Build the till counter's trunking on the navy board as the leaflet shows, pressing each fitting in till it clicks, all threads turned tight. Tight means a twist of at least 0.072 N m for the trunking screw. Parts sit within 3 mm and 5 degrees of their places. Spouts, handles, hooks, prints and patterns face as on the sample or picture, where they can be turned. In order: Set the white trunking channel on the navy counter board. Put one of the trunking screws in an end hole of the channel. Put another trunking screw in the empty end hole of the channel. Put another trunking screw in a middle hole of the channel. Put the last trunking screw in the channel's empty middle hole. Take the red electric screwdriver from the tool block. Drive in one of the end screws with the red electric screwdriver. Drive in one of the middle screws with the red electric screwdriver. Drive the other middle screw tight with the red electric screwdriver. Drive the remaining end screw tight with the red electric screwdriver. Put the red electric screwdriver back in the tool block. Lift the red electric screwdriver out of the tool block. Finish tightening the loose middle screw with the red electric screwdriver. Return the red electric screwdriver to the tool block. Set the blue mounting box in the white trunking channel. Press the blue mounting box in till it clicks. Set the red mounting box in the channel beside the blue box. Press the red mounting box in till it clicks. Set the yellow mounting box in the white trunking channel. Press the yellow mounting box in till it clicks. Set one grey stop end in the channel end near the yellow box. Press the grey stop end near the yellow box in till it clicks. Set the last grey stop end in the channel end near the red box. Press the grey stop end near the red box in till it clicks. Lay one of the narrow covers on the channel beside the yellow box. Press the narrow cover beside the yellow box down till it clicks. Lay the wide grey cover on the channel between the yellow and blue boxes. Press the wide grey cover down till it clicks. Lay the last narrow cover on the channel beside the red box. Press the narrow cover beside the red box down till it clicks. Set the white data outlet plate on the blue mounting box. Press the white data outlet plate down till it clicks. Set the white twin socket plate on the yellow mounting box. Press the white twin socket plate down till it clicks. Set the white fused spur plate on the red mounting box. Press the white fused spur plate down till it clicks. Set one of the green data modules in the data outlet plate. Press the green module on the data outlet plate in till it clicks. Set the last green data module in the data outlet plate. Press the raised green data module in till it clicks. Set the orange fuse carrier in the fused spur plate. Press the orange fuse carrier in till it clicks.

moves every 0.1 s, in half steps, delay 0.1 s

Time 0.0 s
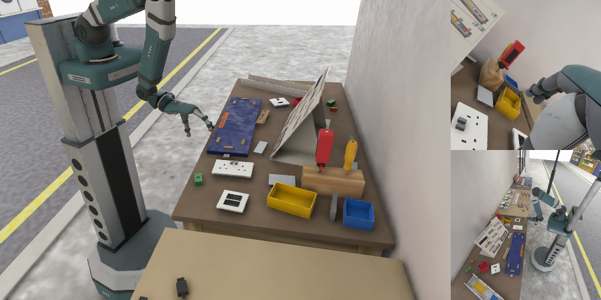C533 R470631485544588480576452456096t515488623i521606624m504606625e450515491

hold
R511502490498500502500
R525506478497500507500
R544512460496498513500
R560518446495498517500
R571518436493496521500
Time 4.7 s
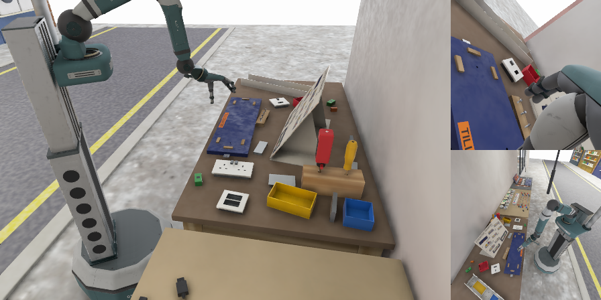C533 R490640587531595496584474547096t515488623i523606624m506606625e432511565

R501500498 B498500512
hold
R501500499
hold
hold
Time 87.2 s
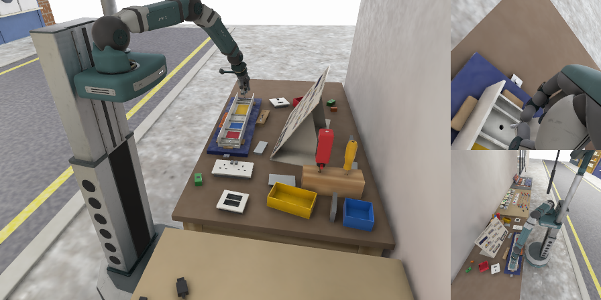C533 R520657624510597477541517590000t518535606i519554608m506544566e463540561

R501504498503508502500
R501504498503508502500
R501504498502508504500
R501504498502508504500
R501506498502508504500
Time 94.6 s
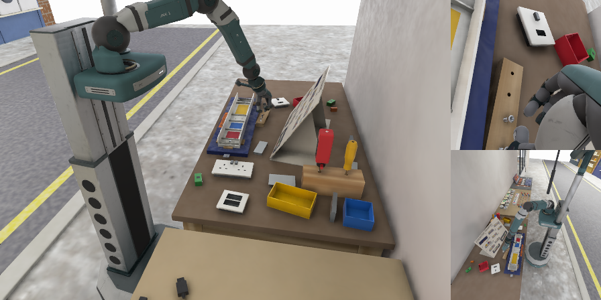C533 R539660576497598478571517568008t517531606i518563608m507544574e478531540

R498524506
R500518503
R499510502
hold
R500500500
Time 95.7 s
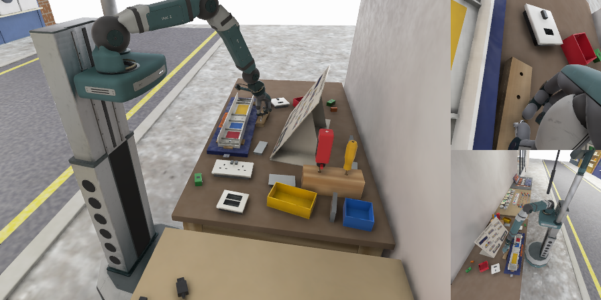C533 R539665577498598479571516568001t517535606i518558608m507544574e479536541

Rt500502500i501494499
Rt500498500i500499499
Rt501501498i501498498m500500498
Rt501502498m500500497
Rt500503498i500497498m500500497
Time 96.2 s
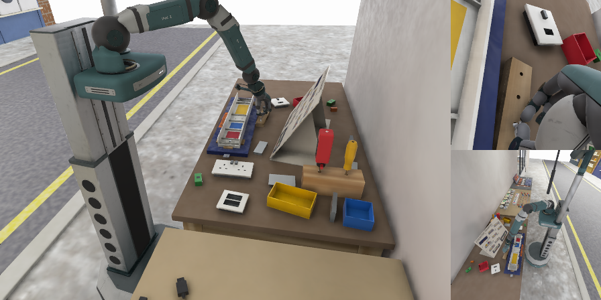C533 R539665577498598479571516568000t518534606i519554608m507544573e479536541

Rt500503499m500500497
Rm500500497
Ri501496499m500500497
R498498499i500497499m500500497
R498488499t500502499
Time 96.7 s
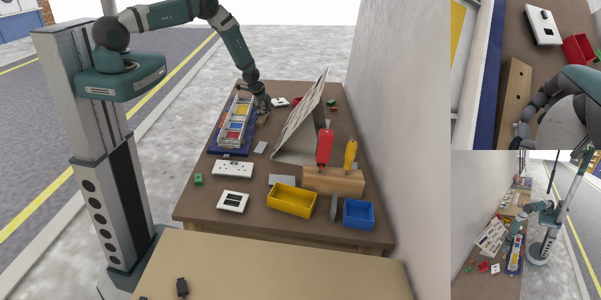C533 R539665577498598479571516568000t518534607i519553608m507544568e479535541

R500478500
R500472500m500500501
R500474500
R500482500
hold
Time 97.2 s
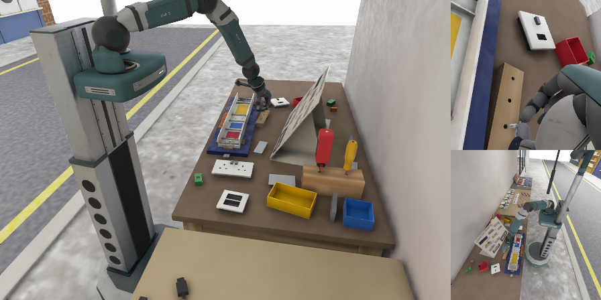C533 R539659577498598479571516568000t518534607i519553608m507544568e478531540

hold
hold
R487488491
R471474482
R455458473
R445446468
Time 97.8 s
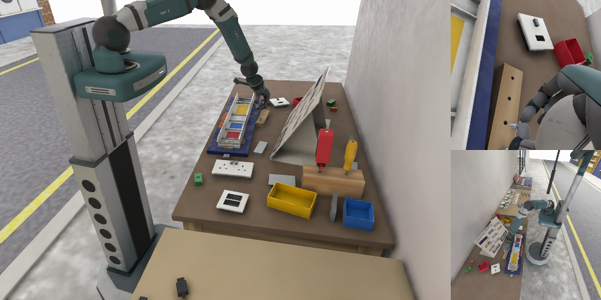C533 R536656576498598479571516568000t518534607i519553608m507544568e477526540

R437440464499498502500
R431442470
R424452490500496503500
R421466514502492501500t500503498i501497498m500500499
R430498536502490501500t500504498i501496498
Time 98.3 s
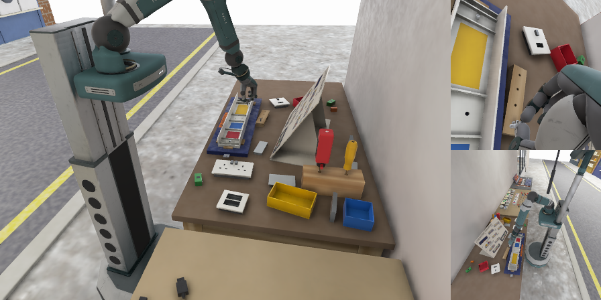C533 R519642569498598479570516569000t518534607i519553608m507544568e468506537

R445530546502490501500m500501498
R467556535500494503500
R486566517
R496558505500498500500
R499542502
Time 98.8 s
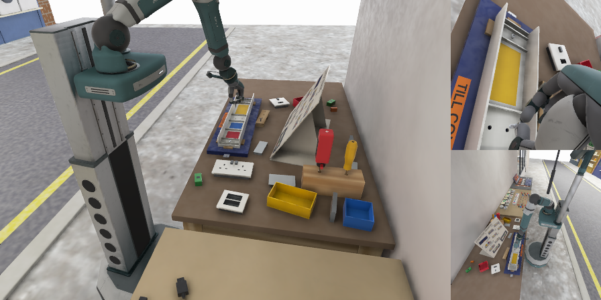C533 R507650577498598480565516574000t517534607i519553608m507545566e467511544

R499522502
R499508502
hold
hold
R501502498502504501500
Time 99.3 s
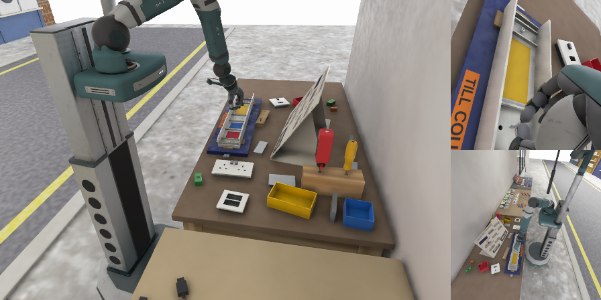C533 R507656577499598480565516575000t517534607i519553608m507545566e468516546

R501506498500506503500
R501508498500506503500
R500508500502506504500
R500506500502506504500
R501506498500506503500
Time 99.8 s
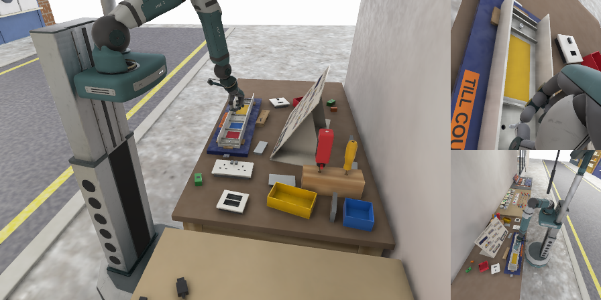C533 R507658577495598481568517571000t517534607i519553608m507545566e469517546

R503506500502506501500
R502506501502506501500
R500504500
hold
R498500499500500500500
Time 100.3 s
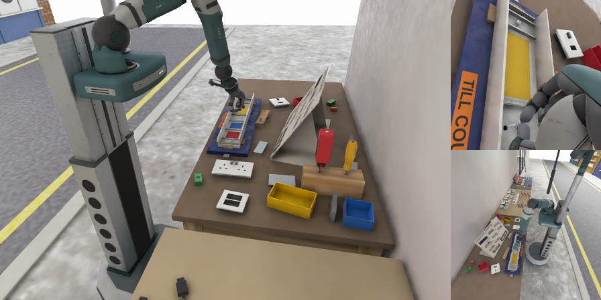C533 R507659577493598483570517569000t517534607i519553608m507545566e470519546

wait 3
R500502500
R502506501
R502508501
R500508500
R500508500
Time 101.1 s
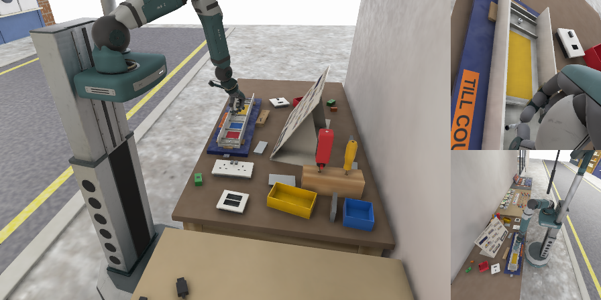C533 R507660577493598483570517569000t517534607i519553608m507545566e470520546

R500508500
R500506500
R500506500
hold
hold
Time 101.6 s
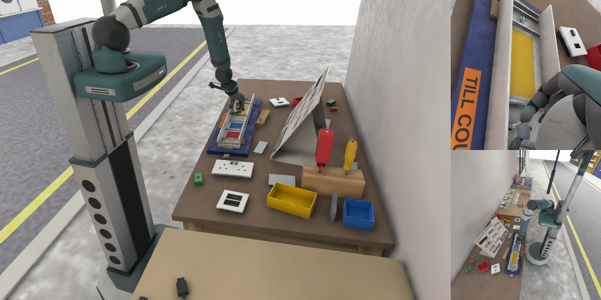C533 R507662577493598483570517569000t517534607i519553608m507545566e470522547

hold
R498500499
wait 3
R500502500
R500504500
R500504500
R500502500
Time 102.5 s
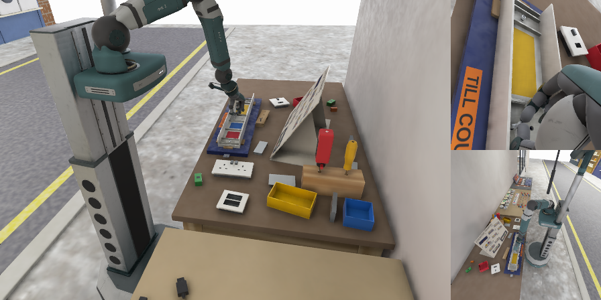C533 R507663577493598483570517569000t517534607i519553608m507545566e471522547

R500502500
hold
hold
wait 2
R500502500
R500504500
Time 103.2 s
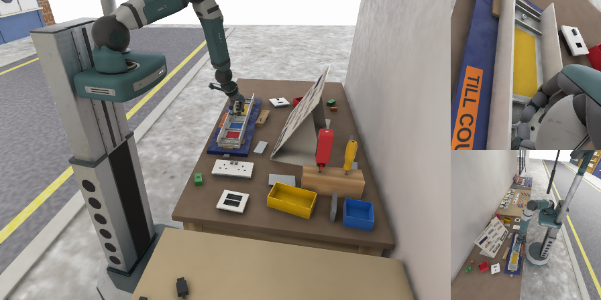C533 R507663577493598483570517569000t517534607i519553608m507545566e471523547

hold
hold
hold
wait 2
Rt500502500i500498499
Rt500500501i500499500
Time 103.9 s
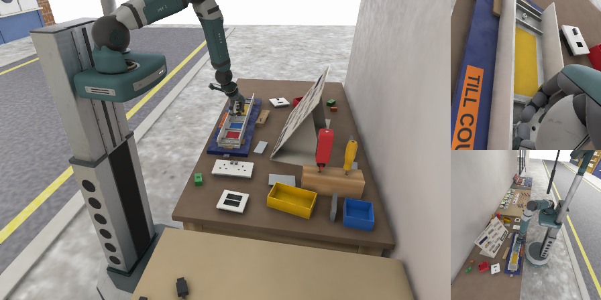C533 R507664577493598483570517569000t517534607i519553608m507545566e471523547

Rt500498500i500502500
Rt500495501i500505500
Rt500496500i499508500m500500502
Rt500500499m500499505
Rm500500505
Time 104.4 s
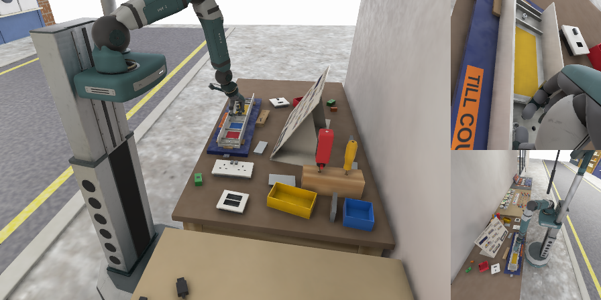C533 R507664577493598483570517569007t517530607i519559608m507545567e471523547

Rm500499505
Rm499500504
hold
hold
R498478499m500500501
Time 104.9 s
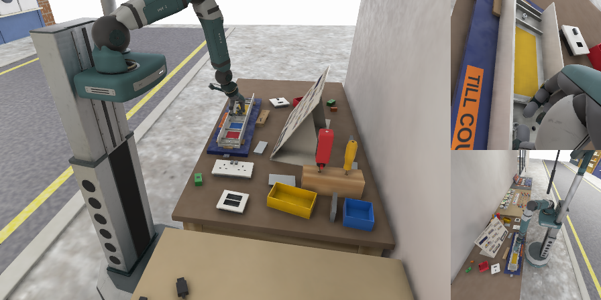C533 R507664577493598483570517569005t517533606i518561608m506544574e471523547

R502456497t500498500i499502499
R515446493497494498500
R533450489494488495500
R554468482490482490500i500501500
R572488475485476487500
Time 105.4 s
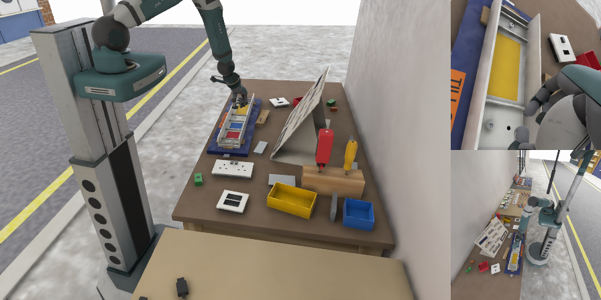C533 R512653575497598479567517572008t517531606i518563607m506544574e469515544

R579500473483472486500
R579502473483472486500
R572502475485474487500
R560506479487478488500
R540518485491484491500
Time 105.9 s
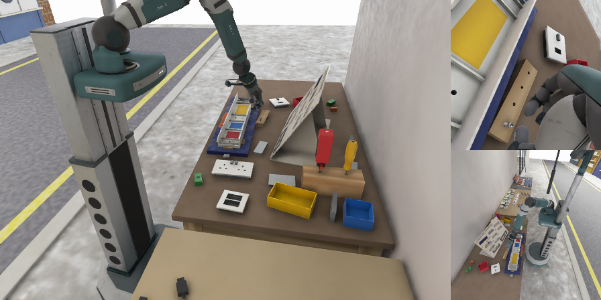C533 R532653569516593467550521584008t517531606i518564608m506544574e475519539

R523526492496492495500
R509520494
hold
hold
R500498500500500500500
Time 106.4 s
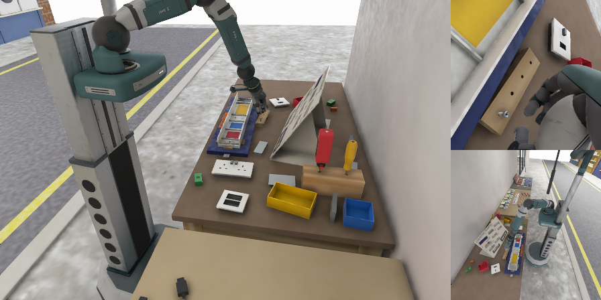C533 R537657567520592465546522586008t517531606i518564608m506544574e478525538

hold
R499502502
R498510506500498500500
R496520509
R497526510500498500500
R497528508500498500500
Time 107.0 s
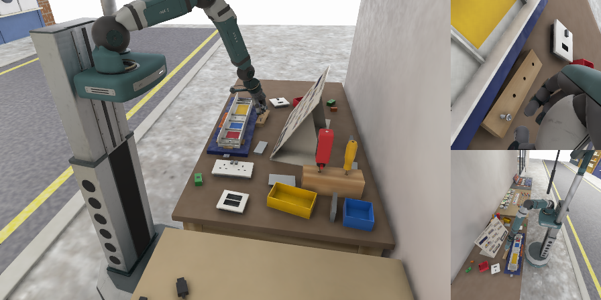C533 R536660568521591465545523586008t517531606i518564608m506544574e478528539

R498524506
R499518502
R500510500
hold
hold
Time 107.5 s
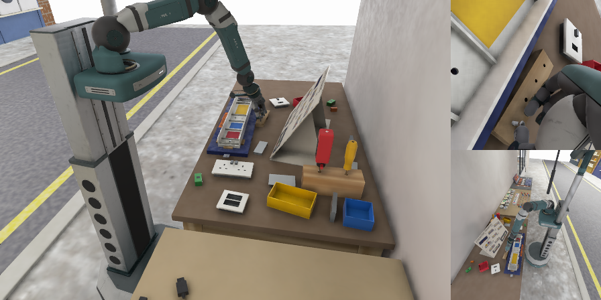C533 R536665569521591465544523587008t517531606i518564608m506544574e479532540

hold
Rt500505500i500495500
hold
Ri501495500
Ri501495500
Ri501495500
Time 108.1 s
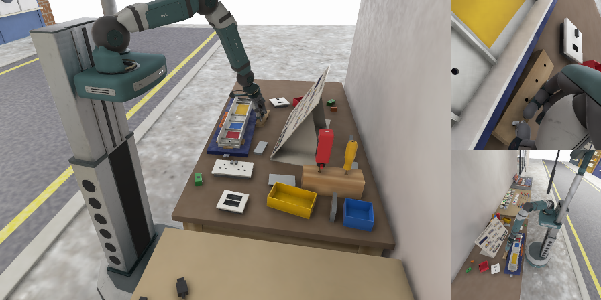C533 R536665569521591465544523587001t517535606i518559608m506544574e479532540

Rt500496500i500495500
Ri500495500
Rt501501499i500499499
Rt501504499i501498498m500500497
Rt501505499
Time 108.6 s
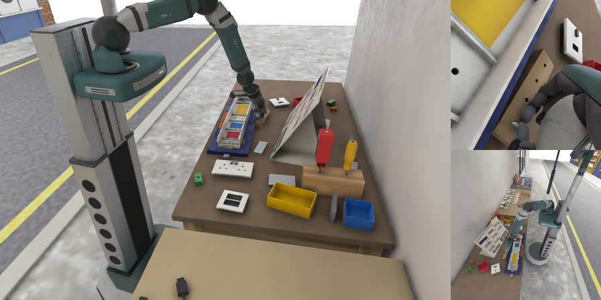C533 R536665569521591465544523587000t518534606i519553608m506544574e479532540

Rm500500497
Rt500503499m500500497
Rm500500497
Rm500500497
hold
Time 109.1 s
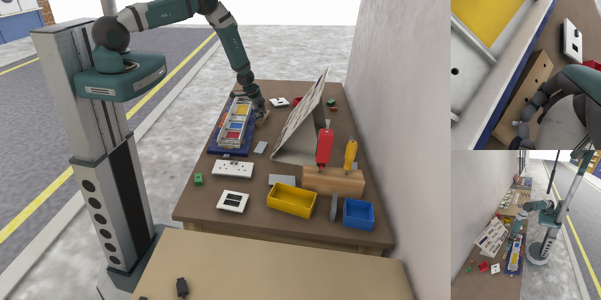C533 R536665569521591465544523587000t518535606i519554608m506544569e479532540

R498494499m500500497
R498484499
R500474500
R500470500
R500476500
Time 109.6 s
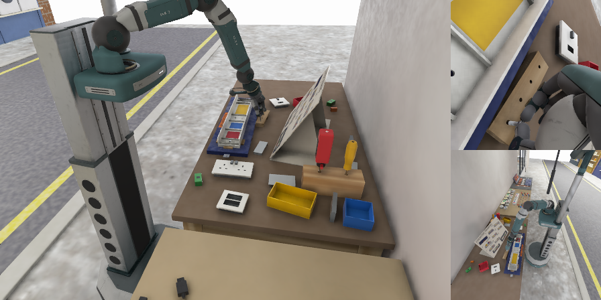C533 R536661569521591465544523587000t517535606i520554607m506544566e478529539

hold
hold
hold
R500478500
R498454499
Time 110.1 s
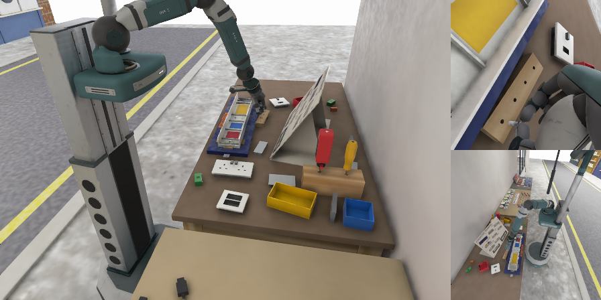C533 R536657569521591465544523587000t517535606i520554607m506544566e477525539

R494430501
R483418503499498502500
R456430513499494502500t501504498i500497499m500501500
R428456522500492503500
R414492527499490504500
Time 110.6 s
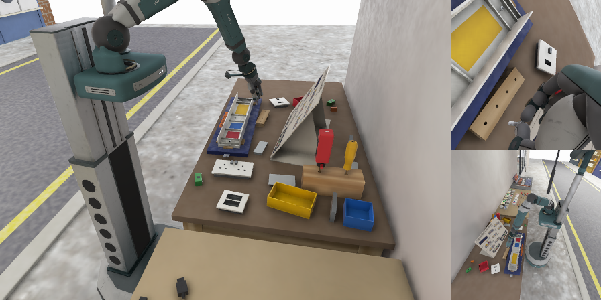C533 R529641571522592466542523588000t518535606i519554608m506544565e471511538

R416524524499488504500
R444552516
R474568509
R492564504
R496548502500498500500
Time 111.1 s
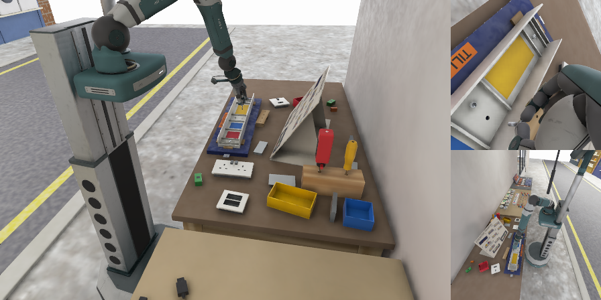C533 R515651575521592467535524590000t518535606i519554608m506545565e468512544

R497524500
R497508500500500500500
hold
hold
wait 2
R500502500502500497500
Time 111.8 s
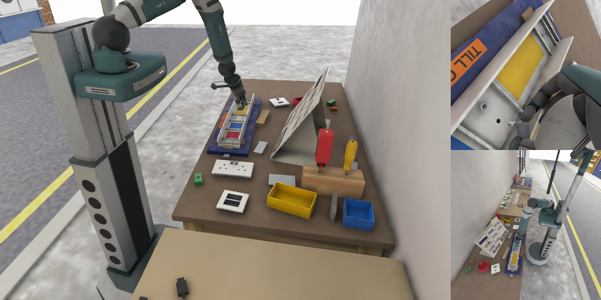C533 R514656576522592467535524591000t518535606i519554608m506545565e469518546

R500504500505500494500
R498506499505500494500
R497508498505500494500
R497508498505500494500
R498506499506500492500
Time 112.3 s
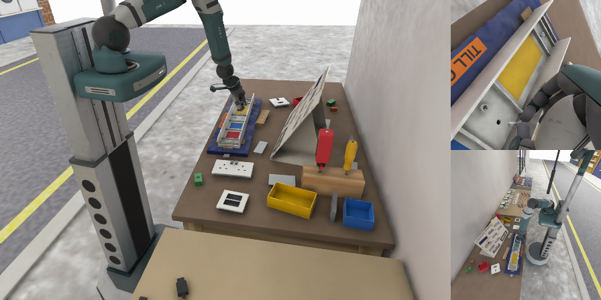C533 R514657576526592470536519591000t518535606i519554608m506545565e470519546

R499506502506500492500
R497506500505500494500
hold
hold
hold
